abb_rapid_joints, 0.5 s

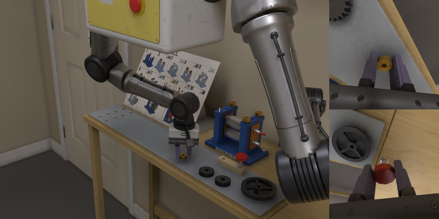R joints -14 33 -21 123 25 -95 4, 273 -261 138, 0 1 -100, 50 -87 0, 34. L joints 11 29 -76 106 18 -80 119, 206 89 32, -1 0 -100, -70 71 0, 24. Torso joints 626. Base. Camera -568 -680 668, 61 68 -40, 75 -67 1
T_ROB_R: MoveAbsJ [-13.8,33.3,-20.6,123.2,24.8,-95.4,3.7], vmax, fine, tool0;
T_ROB_R: g_MoveTo 34.2;
T_ROB_L: MoveAbsJ [11.1,29.3,-76.4,105.9,18.0,-80.0,119.2], vmax, fine, tool0;
T_ROB_L: g_MoveTo 23.9;
Set_torso [625.8];
Set_base [0.0,0.0,0.0];

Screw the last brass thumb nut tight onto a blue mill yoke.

T_ROB_R: MoveAbsJ [-13.7,33.3,-20.6,123.2,24.8,-95.4,3.7], vmax, fine, tool0;
T_ROB_R: g_MoveTo 0.0;
T_ROB_L: MoveAbsJ [18.7,31.1,-73.6,118.0,26.6,-92.4,116.2], vmax, fine, tool0;
T_ROB_L: g_MoveTo 0.3;
